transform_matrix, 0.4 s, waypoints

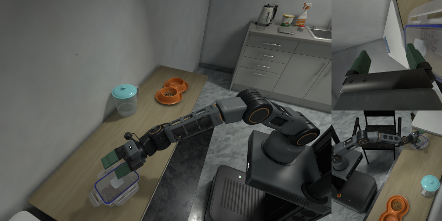R 665 466 146, 56 79 -26, -14 -22 -96, 89. Camera 398 670 675, 28 -69 -67, -92 -39 3
matrix: 0.817 -0.142 0.559 0.665 -0.577 -0.222 0.786 0.466 0.013 -0.965 -0.263 0.146; gripper: 0.089

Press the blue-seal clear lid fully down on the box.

matrix: 0.798 -0.156 0.582 0.671 -0.602 -0.229 0.765 0.480 0.014 -0.961 -0.277 0.130; gripper: 0.094
